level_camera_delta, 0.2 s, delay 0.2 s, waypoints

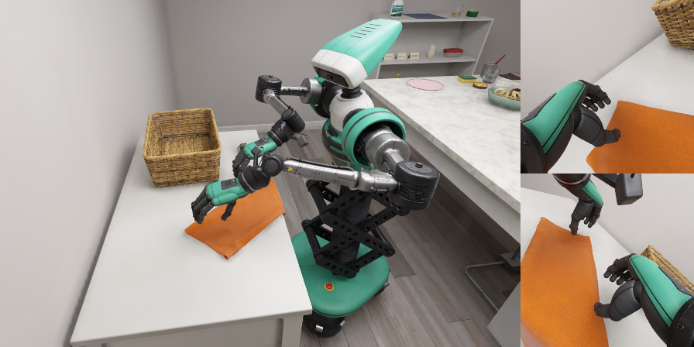R -28 573 819, -24 96 -15, -88 -28 -39, 51, tips 15 14 124, 21 79 126, 4 79 125, -13 80 122, -28 82 109. L -125 572 645, -30 95 -2, 94 30 17, 51, tips 15 -14 125, 21 -79 125, 4 -80 125, -13 -80 121, -28 -82 109. Camera 634, 0 56 83, 100 -1 0

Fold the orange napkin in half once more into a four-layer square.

R473502475504452482499t500500500i500501500m500500500r500499500l500500500 L595503512512471487499t500500500l500500500
